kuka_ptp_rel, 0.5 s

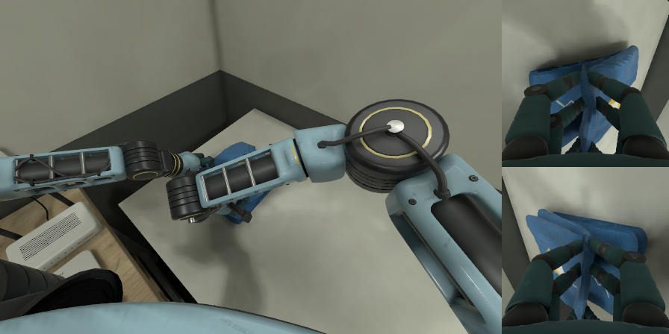R joints 101 -20 -112 91 -105 92 139, 385 99 884, 54 -27 -80, -71 35 -60, 2, tips 17 -7 131, 19 11 131, -19 11 131, -19 -7 131. L joints 88 83 -107 135 52 -45 -140, 447 225 884, 54 -27 -80, 72 -35 60, 2, tips 19 8 130, 19 -10 130, -19 -1 130, -19 17 129. Torso joints 663. Base. Head 11 52. Camera 127 18 1356, 61 12 -78, 20 -98 0

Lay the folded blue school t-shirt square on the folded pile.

R: PTP_REL {A1 -6.60, A2 -1.96, A3 1.06, A4 -1.23, A5 -4.83, A6 4.24, A7 1.65}
R: GRIP(0.0)
L: PTP_REL {A1 -2.55, A2 4.17, A3 -2.08, A4 2.39, A5 -4.64, A6 2.51, A7 0.32}
L: GRIP(0.0)
